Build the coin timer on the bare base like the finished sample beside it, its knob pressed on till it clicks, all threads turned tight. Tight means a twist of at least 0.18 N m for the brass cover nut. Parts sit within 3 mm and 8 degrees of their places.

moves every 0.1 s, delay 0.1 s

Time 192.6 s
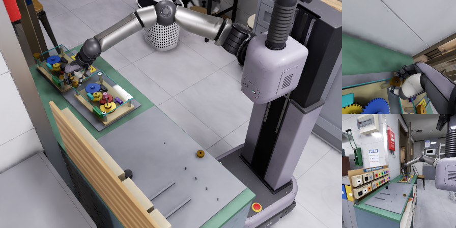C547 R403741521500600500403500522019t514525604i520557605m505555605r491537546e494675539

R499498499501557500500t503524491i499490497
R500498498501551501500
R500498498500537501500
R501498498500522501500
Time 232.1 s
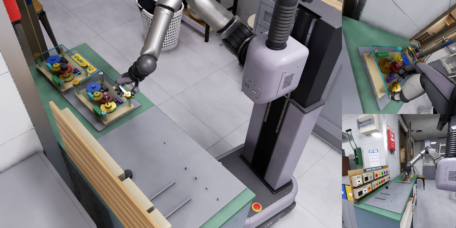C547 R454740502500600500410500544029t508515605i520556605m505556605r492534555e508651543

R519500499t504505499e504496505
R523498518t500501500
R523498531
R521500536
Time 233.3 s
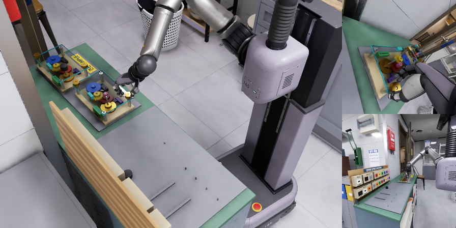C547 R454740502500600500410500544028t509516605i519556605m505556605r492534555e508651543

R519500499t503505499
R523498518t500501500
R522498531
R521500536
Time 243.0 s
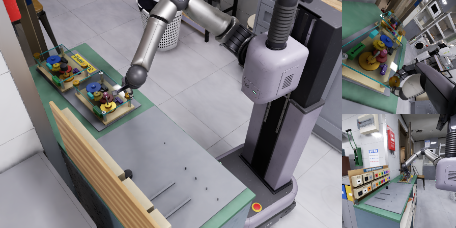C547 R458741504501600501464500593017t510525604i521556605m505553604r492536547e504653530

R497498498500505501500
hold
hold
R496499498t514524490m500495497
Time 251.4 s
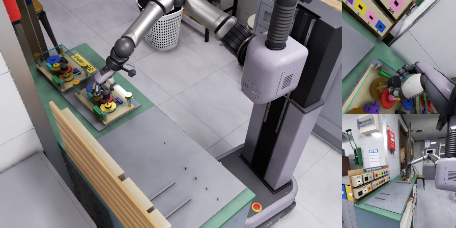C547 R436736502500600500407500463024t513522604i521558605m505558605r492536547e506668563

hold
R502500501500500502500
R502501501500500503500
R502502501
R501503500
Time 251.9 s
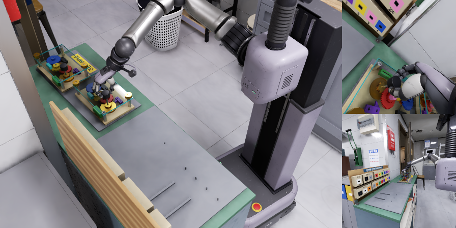C547 R436736502499600500407499463024t513522604i521558605m505558605r492536547e506668564

R501503500t503520494i498489497
R501505500
R501506500
R501507500
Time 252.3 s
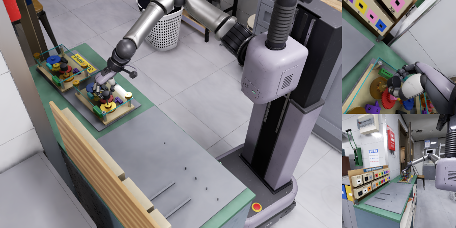C547 R436737502498600500407498463024t514522604i520558605m505558605r492536547e506669564

R501507500
R501506499
R501503499
hold
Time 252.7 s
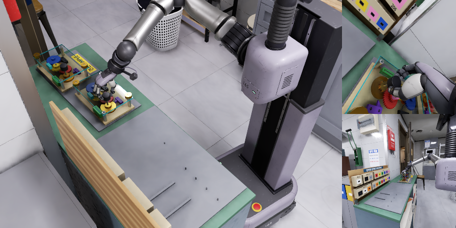C547 R436740502498600500407498463024t514522604i520558605m505558605r492536547e506669564

hold
R501499499500500499500t501515496i498491498m500493498
R501498498500500498500t500505499i499497499m500497499
Rt500499500i500501500m500501500
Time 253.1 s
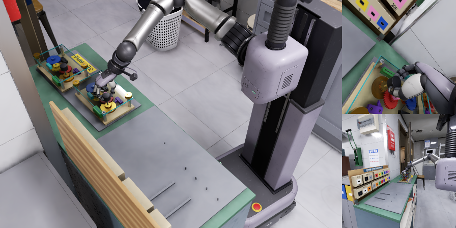C547 R436740502498600500407498463024t514522604i520559605m505558605r492536547e506669563

R501498498500500498500t500498500i501502500m500502500
R501497499t501497500i500503500m500503500
R501496499t501497500i500504500m500504500
R501494500t500494500i500505500m500506500r500499504
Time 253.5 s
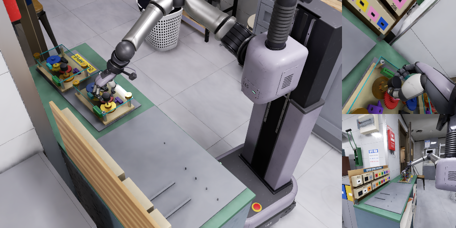C547 R436740502500600500407500463030t514518604i520561605m505561605r492536547e505669563

R501491500t499495500i500503500m500504500
R500488500r500499505
R500487499t499506500i500496500m500495500r500499506
R500489499t499506500i500495500m500495500
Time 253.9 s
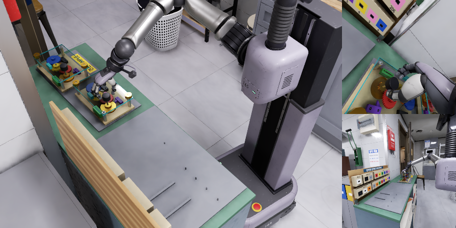C547 R436737502500600500407500463039t513514604i520565605m505566605r492535552e506668563

R500492499m500495500
Rt500504500i500495500m500495500
Rt500504500i500496500m500495500
Rt500504500i500495500m500495500
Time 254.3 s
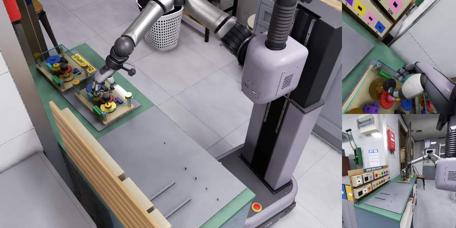C547 R436735502500600500407500463024t513521605i520558605m505558605r492534556e506667563

Rt500504500i500495500m500495500
Rt500504500i500495500m500495500
Rt500504500i500495500m500495500
R501500499t500504500i500495500m500495500
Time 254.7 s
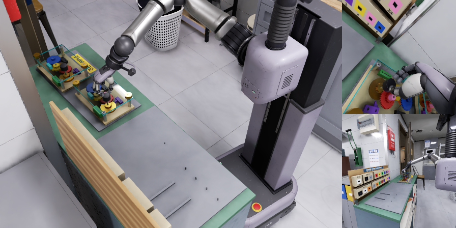C547 R436735502500600500407500463015t513525605i520553605m505553605r492534556e506667563

Rt500505500i500495500m500495500
Rt500505500i500495500m500495500
R501501500t500505500i500495500m500495500
R501501500t500505500i499495500m500495500
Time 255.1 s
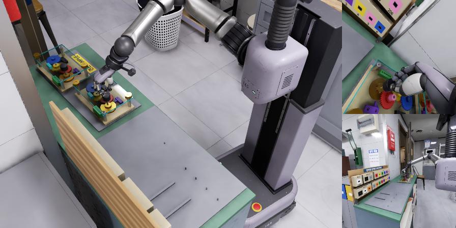C547 R436735502500600500407500463004t513530605i520547605m505547605r492534556e506667563

R501502500t500505500i499495500m500496500
Rt500503500i499498500m500499500
R501502499t500506498i499496499m500497499r500500499
R501504499t501512495i498493497m500494497r500500497
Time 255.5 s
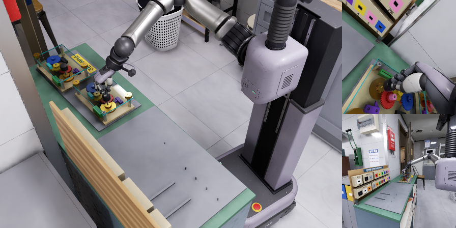C547 R436736502500600500407500463000t513534605i520543606m505543606r492534556e506668563

R501507499t501512496i499495498
R501510500t501504499i500499499m500498499
R501514500t501510497i500497499m499496498r500500498
R500518500t502513495i499495498m499495497r500500498
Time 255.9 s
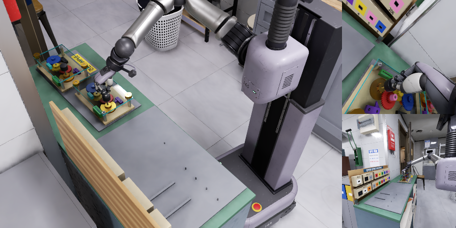C547 R436736501499600499407499463000t512535604i519540605m506541605r492534553e506668563

R500520501t502516494m499494497r500500498
Rt503515494r500500498
Rt503515494i498495498
R498515501r500501498
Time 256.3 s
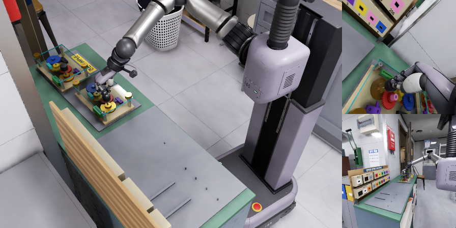C547 R437736501499600499407498462000t511536604i519539604m505541605r492534550e506668562

R499509501e500504502
R499503501e501503503
R499498501i499495498r500501499e502501504
R499496500t502506497i500502500m500501499r500500501e501500503
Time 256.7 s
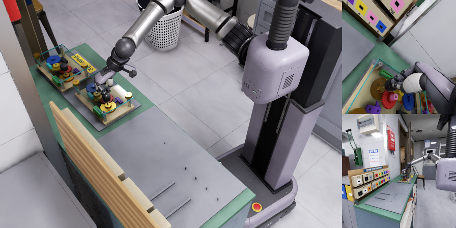C547 R436736501500600500407500462000t512537604i519540605m505541605r492535549e506668563

Rt501489501i501515502m500514501r500499504
R500495499t500478501i501523501m501522501r500498506
Rt501477501i501523500m500521501r500499505
Ri500516498r500500503
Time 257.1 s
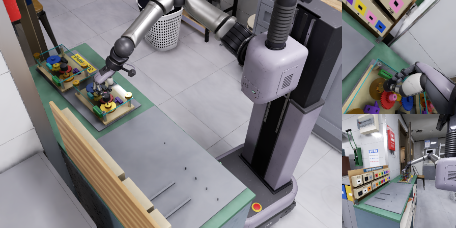C547 R436736502500600500407500463019t512524605i520554608m506557606r492534553e506668563

R501498500
hold
hold
R501499499
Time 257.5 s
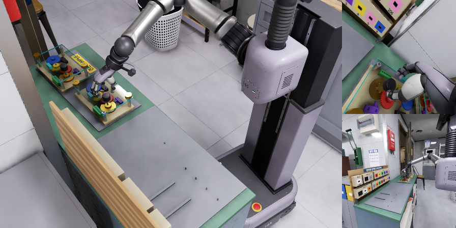C547 R436735502500600500407500463041t513513605i520566606m505566606r492534555e506668564

hold
R501500499
R501501499
R501505500
R502508500
R502510500
R501510500t500505500i500495500m500495500
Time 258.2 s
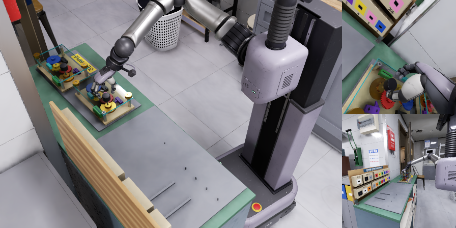C547 R436736502500600500407500463041t513513605i520566606m505566606r492534555e506668563

R501509499t500506500i500494500m500494500
R501507499t500506500i500494500m500494500
Rt500505500i500494500m500494500
R501502500t500505500i500494500m500499500
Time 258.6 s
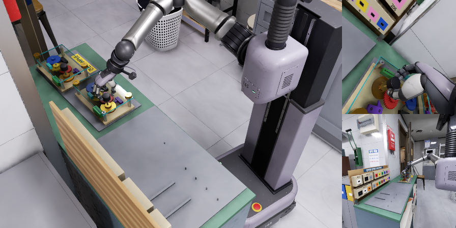C547 R436739502500600500407500463031t513518605i520561606m505561606r492534555e505669563

R501501500t500502500i500499500
Rt500507498i499496499m500495498
Rt501514496i499492498m500491497r500500498
hold
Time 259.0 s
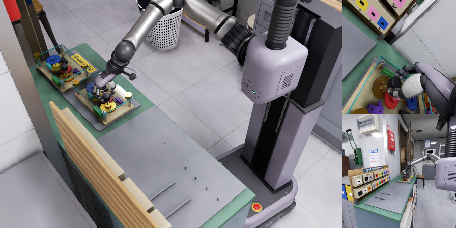C547 R436740502500600500407500463027t513520605i520559606m505560606r492534555e505669563

Rt501513497i499492498m499491497r500500497
hold
Rr500500498
R501498500r500500498
R501497500
Rt501514496r500500498
R501496500t501515496i499492498r500500498
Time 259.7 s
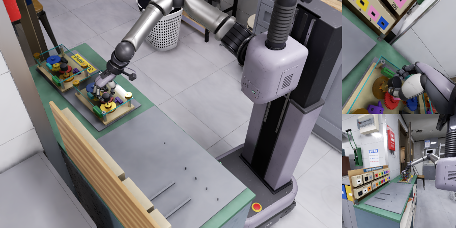C547 R436740502500600500407500463024t513521604i520557605m505558605r492534549e505669563

Rt501517495i499491498m500491497
Rt502519494i498490497m500490496r500501498
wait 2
Rt501510498i500495499m500495499
R501497500t500499500i501500500m500500501r500499501
Rt500499500i500502500m500502500
R502495500t500498500i500503500m500503500
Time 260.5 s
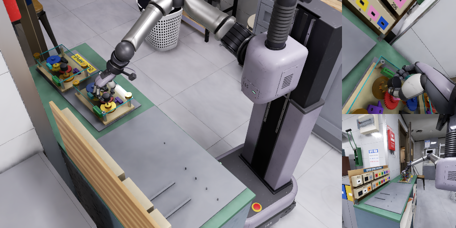C547 R436740502500600500407500463025t513520605i521557606m505558606r492535548e505669563

R502485500t500497500i500503500m500504499
R503473500t500493500i500508500m500507500r500500502
R506463500t500490500i500511500m500510500r500500504
R513458501i499509500r500499505e513494514
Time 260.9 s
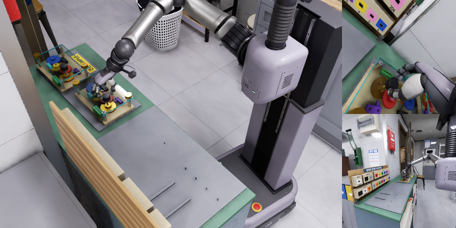C547 R436736502500600500407500463034t513516605i521562606m505563605r492534549e506668563

R525459504r500500504
R537462507r500500503e521509531
R547468510e521527539
R551473511e518542539
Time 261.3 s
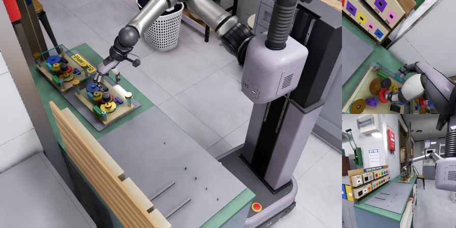C547 R444723503500600500407500463050t513508605i520571606m505571606r492534554e513669573

R539482508r500500501e511539528
R523490505
R510496501501500500500
hold
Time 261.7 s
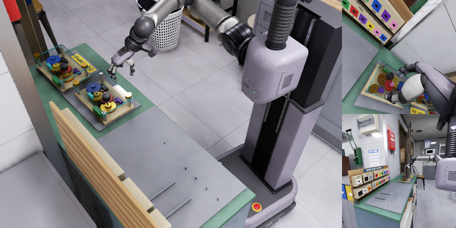C547 R455717506500600499407500463051t513508605i520571606m505571606r492534555e516678579

hold
hold
hold
hold
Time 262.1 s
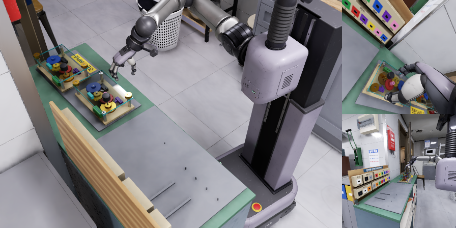C547 R456717506500600500407500462051t513508605i520571606m505571606r492534556e516678580

hold
hold
hold
hold
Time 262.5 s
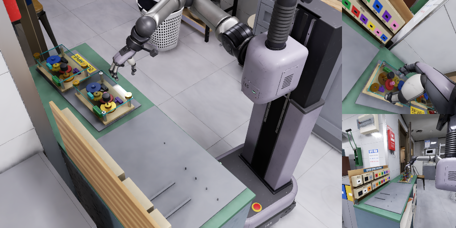C547 R456717506500600500407500462051t513508605i520571606m505571606r492534556e516678580

hold
hold
hold
hold
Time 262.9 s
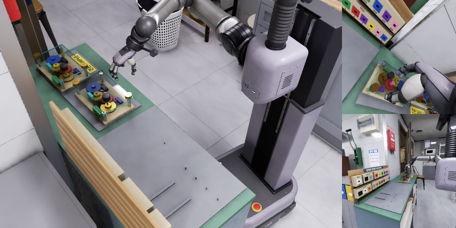C547 R456717506500600500407500462051t513508605i520571606m505571606r492534556e516678580

done
